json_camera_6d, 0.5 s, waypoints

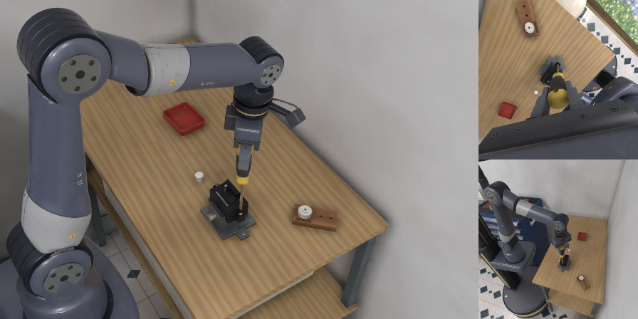R 10 -5 1092, -9 70 71, -9 70 -71, 31. Base. Camera 997, 4 -71 -70
{"arm": {"position": [0.010, -0.005, 1.092], "rotation": [0.991, 0.131, -0.002, -0.094, 0.701, -0.707], "gripper": 0.031}, "base": [0.000, 0.000, 0.000]}

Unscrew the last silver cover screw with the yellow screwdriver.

{"arm": {"position": [0.010, -0.009, 1.088], "rotation": [0.915, 0.338, -0.219, -0.394, 0.640, -0.660], "gripper": 0.022}, "base": [0.000, 0.000, 0.000]}
